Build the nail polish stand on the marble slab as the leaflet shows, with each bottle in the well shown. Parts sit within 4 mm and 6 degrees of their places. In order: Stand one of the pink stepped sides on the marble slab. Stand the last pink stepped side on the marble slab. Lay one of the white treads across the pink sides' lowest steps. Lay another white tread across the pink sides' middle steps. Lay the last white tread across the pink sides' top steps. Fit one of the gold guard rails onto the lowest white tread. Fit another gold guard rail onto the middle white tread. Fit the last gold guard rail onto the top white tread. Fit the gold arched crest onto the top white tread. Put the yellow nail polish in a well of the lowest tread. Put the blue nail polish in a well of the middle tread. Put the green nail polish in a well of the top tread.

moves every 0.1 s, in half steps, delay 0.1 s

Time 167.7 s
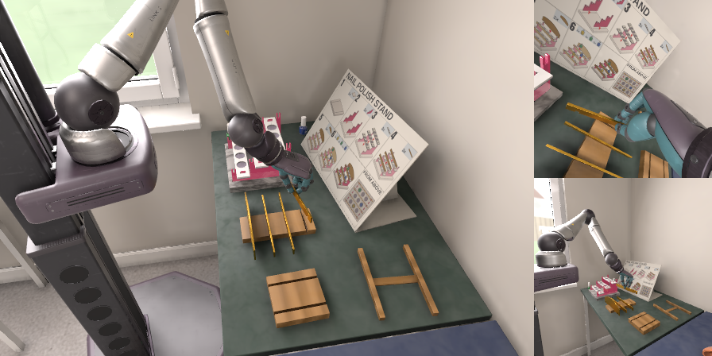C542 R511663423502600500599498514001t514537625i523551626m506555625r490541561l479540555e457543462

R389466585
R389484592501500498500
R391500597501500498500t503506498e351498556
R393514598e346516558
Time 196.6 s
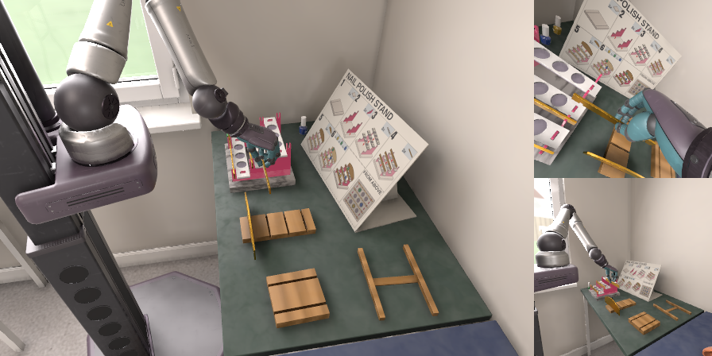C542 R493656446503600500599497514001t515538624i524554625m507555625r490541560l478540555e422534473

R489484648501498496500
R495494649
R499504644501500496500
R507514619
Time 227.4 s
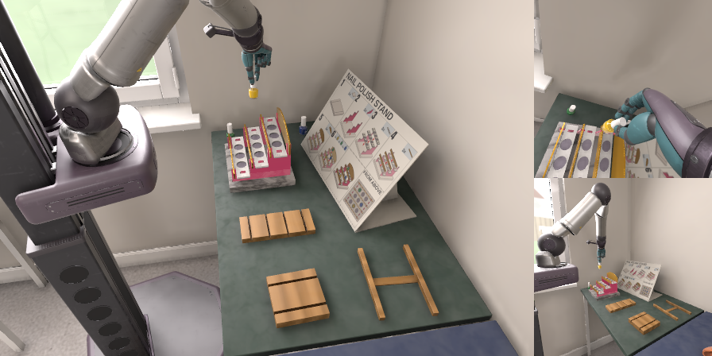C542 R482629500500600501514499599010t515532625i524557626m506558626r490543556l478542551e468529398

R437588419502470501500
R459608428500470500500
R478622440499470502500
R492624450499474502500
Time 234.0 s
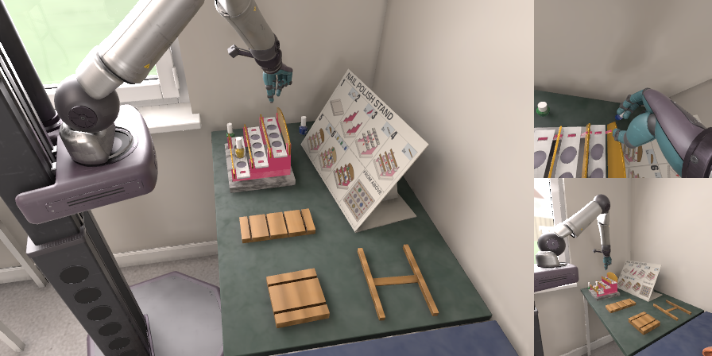C542 R506647513500600501540499592027t515526625i524568625m506568626r490540565l479539560e474536425

R606548580501546498500
R598568573498546499500
R585590557498546499500
R569606544498542499500
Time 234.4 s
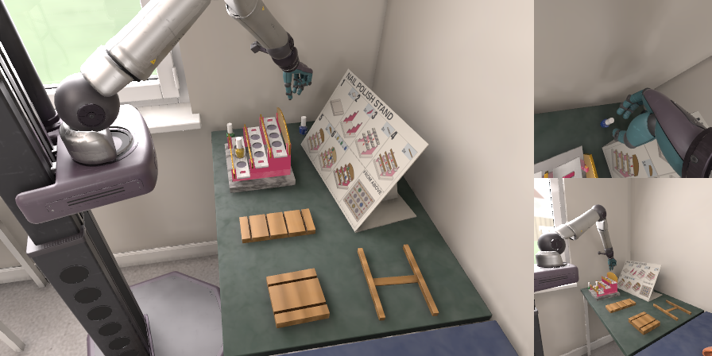C542 R522656526499600500561500579027t515526625i524568625m506568626r490540565l479539560e473546445

R546602525501530498500
R528584511501518498500
R513556499
R506532496
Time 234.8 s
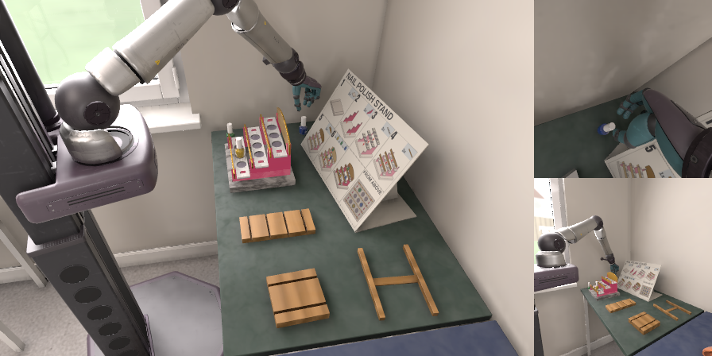C542 R528670529500600500571500570027t515526625i524568625m507568626r490540565l479539560e471556457

R501516496
hold
hold
hold
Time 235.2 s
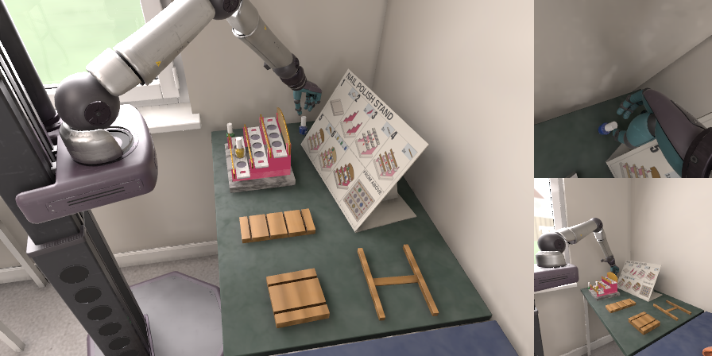C542 R528672529500600500572500570027t515526625i524568625m507568626r490540565l479539560e471558459

hold
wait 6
R500512496
R500526496
R500540496
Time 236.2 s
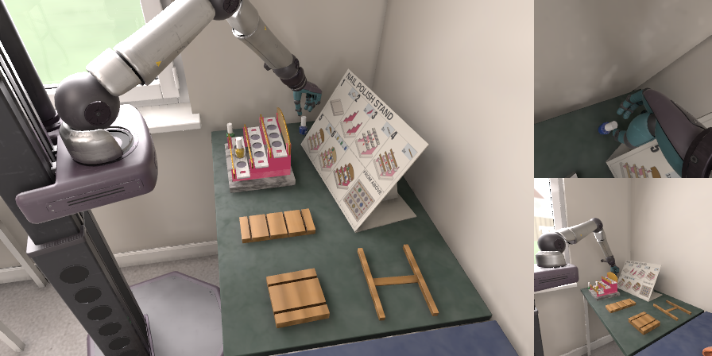C542 R528673529500600500572500570027t515526625i524568625m507568626r490540565l479539560e471558459

R499542497
R499536497
R497528497
hold
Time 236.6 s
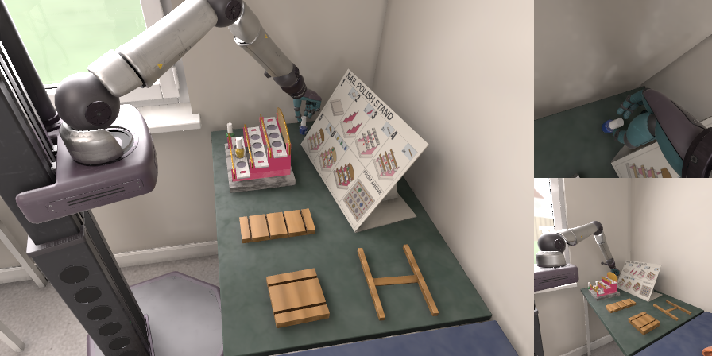C542 R529680529500600500572500570027t515526625i524568625m506568626r490540565l479539560e472563461

hold
R499502497
R499500497500502500500t500506500i500495500m500494500
hold
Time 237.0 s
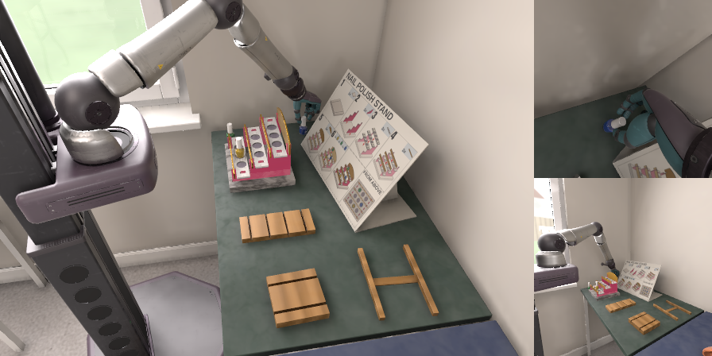C542 R528681529500600500572500570025t515527625i524567626m507567626r490540565l479539560e472564462

Rt500506500i500494500m500494500
Rt500506500i500494500m500494500
Rt500505500i500494500m500494500
Rt500501500i500494500m500497500
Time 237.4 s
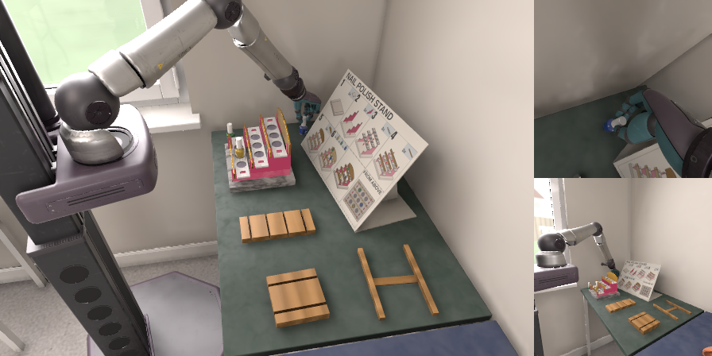C542 R528681529500600500572500569012t515533625i524560626m507559626r490540565l479539560e471564462

Rt500505498i499498499m500498498
Rt501510497i499497499m499496498r500500499l500501498
Rt501513496i499497498m499496498r500500497l501500497
Rt501511497l501500497
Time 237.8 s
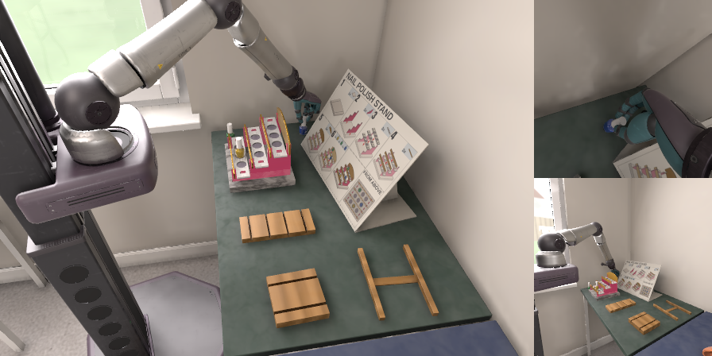C542 R528681529500600500572500569010t515534625i524559626m506559626r490540564l479539558e471564462

Ri499495498m500495498r500500497l501500497
Rr500500497
hold
Rt500510497r500500497l500500498
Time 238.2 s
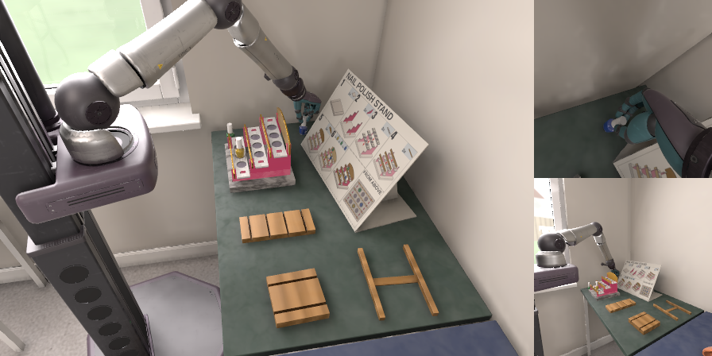C542 R528681529500600500572500569010t515534625i524559625m506559626r491540561l479539555e471564462

hold
R499496497r500501497l500500498
R499492497
R499484497
